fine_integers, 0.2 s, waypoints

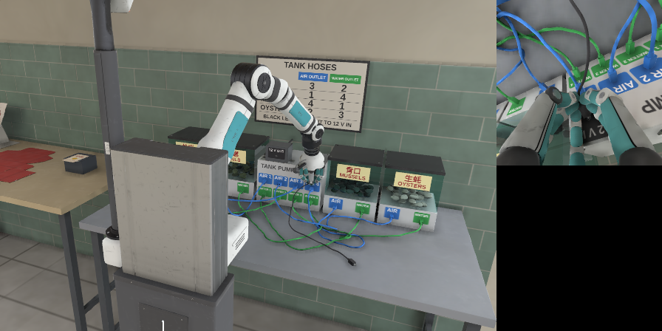R 657 -202 154, 34 0 -94, 92 19 34, 12, tips 0 -12 145, 11 -2 144, 12 10 146, -12 7 145, -7 -4 142. Base. Camera -838 -469 751, 88 32 -34, 35 -94 2
65693,-20191,15420,18222,22013,3269,1181,0,-1186,14502,1105,-197,14402,1213,1046,14601,-1211,671,14467,-693,-381,14244,0,0,0

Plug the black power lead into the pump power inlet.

65833,-20197,16011,18116,21889,3412,0,0,57,13749,-670,229,13204,-393,-514,13209,459,-584,13227,700,202,13277,26,1,4
